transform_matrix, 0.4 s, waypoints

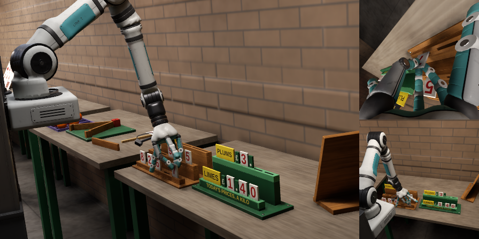R 486 22 70, 10 -41 -91, 98 19 3, 6, tips 0 -11 148, 113 -37 129, 7 9 149, -7 8 149, -112 -36 130. Base. Camera -36 -1619 585, 32 93 -20, 94 -34 -9
matrix: -0.166 0.981 0.105 0.486 0.891 0.195 -0.410 0.022 -0.423 0.025 -0.906 0.070; gripper: 0.006; thumb: 0.000 -0.011 0.148; index: 0.113 -0.037 0.129; middle: 0.007 0.009 0.149; ring: -0.007 0.008 0.149; little: -0.112 -0.036 0.130
base: 0.000 0.000 0.000

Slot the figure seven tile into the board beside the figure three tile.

matrix: -0.166 0.981 0.104 0.486 0.891 0.195 -0.411 0.021 -0.423 0.025 -0.906 0.072; gripper: 0.007; thumb: 0.000 0.013 0.130; index: 0.107 -0.035 0.134; middle: -0.008 -0.010 0.132; ring: 0.008 -0.009 0.132; little: -0.104 -0.034 0.137
